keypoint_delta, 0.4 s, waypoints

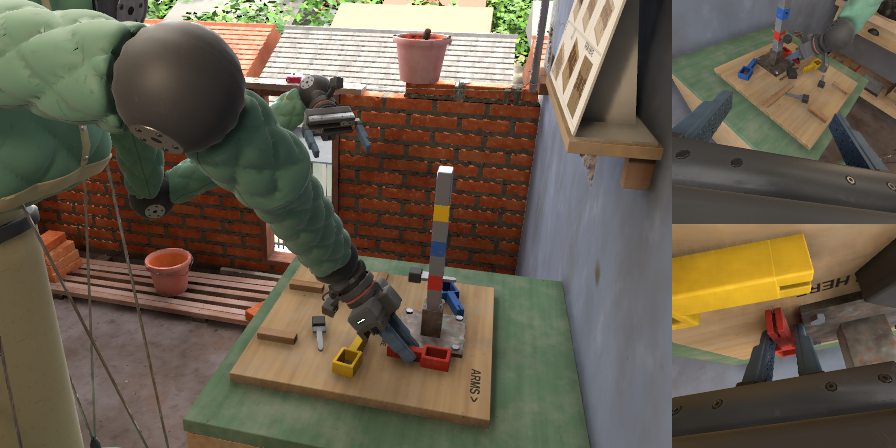R 130 617 834, 64 74 -20, 30 0 95, 22. L 16 401 1284, 30 41 -86, -95 1 -33, 110. Camera 652, 0 42 91, 100 -1 0

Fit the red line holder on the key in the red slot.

R501500500506500520493500478 L500500500501500500501499500
